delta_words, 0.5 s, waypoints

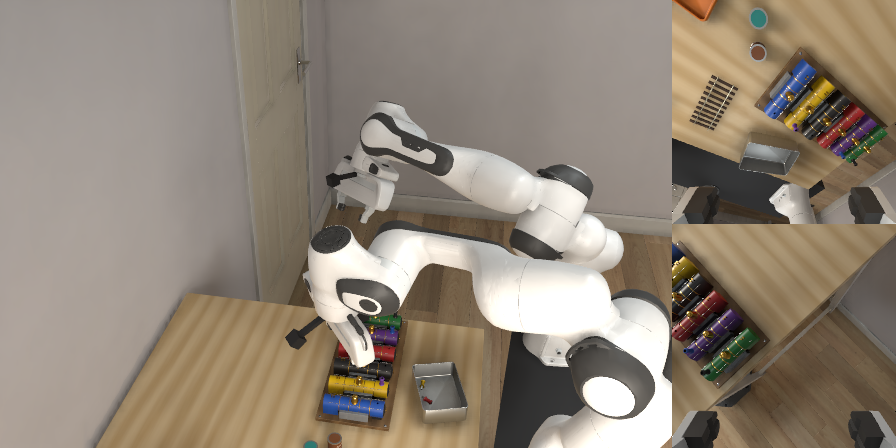R 26 981 1522, -34 86 -38, -58 12 80, 80. L -1 959 1031, 6 98 19, -46 -14 88, 80. Camera 1248, -1 56 83, 100 2 0

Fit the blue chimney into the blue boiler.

R right 11 down 12 near 18 tipnear 1 ccw 1 tipleft 2 close 40
